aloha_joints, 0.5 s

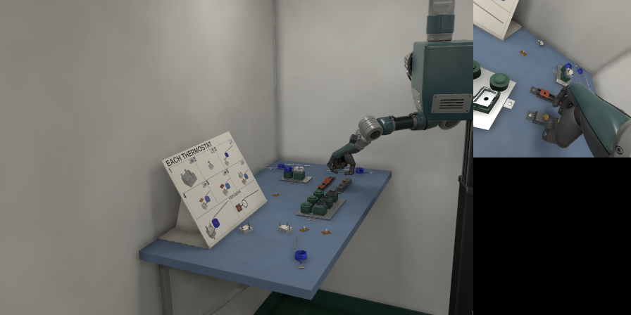R joints -36 42 -1 133 0 -68 64, 317 -285 66, 2 3 -100, 88 -48 0, 15, tips 17 26 106, 17 68 107, 6 44 74, -10 40 66, -21 39 60. Torso joints 783. Base. Camera 365 1502 642, 19 -94 -27, -98 -19 -5
[-0.626, 0.731, -0.022, 2.320, 0.004, -1.184, 1.113, 0.15, 0.017, 0.026, 0.106, 0.017, 0.068, 0.107, 0.006, 0.044, 0.074, -0.010, 0.040, 0.066, -0.021, 0.039, 0.060, 0.783, 0.000, 0.000, 0.000]

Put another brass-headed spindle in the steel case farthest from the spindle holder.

[-0.741, 0.751, 0.108, 2.280, 0.032, -1.095, 1.130, 0.15, 0.017, 0.025, 0.106, 0.017, 0.068, 0.108, 0.006, 0.044, 0.074, -0.010, 0.041, 0.066, -0.021, 0.039, 0.060, 0.783, 0.000, 0.000, 0.000]
